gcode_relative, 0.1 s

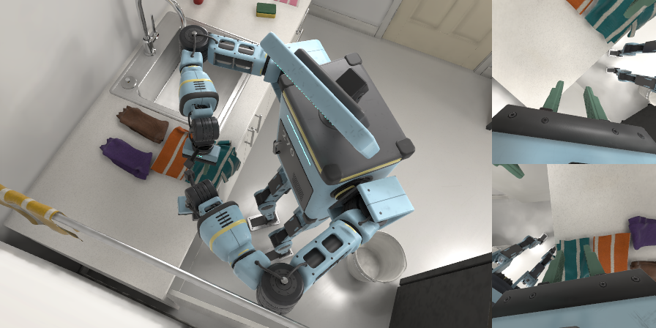R 376 -100 1065, 18 12 -98, 84 -53 9, 37. L 432 41 1076, 12 -16 -98, -97 18 -15, 39. Base. Camera 469 400 2173, -21 -38 -90, -94 33 7

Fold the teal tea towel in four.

T1 G91 G1 X-2.2 Y-0.7 Z-3.5 A-0.1 B1.0 C-3.6 S37.2
